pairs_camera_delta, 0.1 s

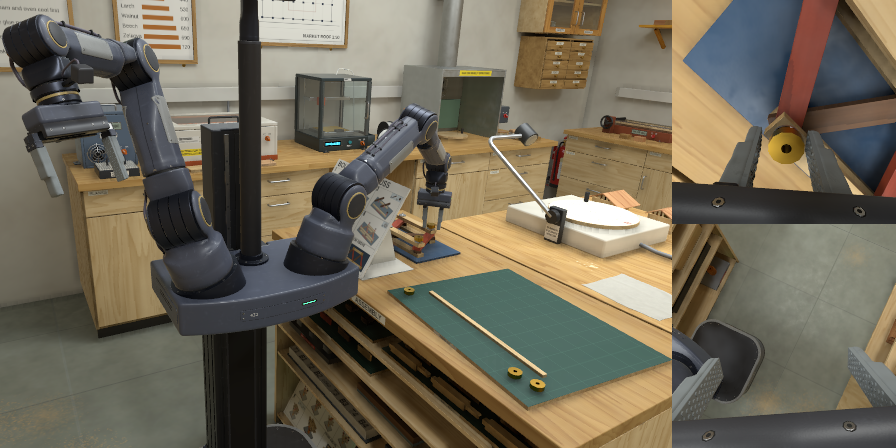R -391 -69 852, 32 94 12, -48 27 -84, 110. L 331 4 1851, -4 94 33, -95 -13 27, 38. Base. Camera 675, 4 -94 -33

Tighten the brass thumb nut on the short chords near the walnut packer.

R: position x=+0 y=+0 z=+0 rotation rx=+0.1 ry=+0.0 rz=+0.0 | L: position x=-1 y=-1 z=+0 rotation rx=+0.0 ry=-1.0 rz=-0.3 grip=+6 | base forward=+0 left=+0 turn_left=+0.0
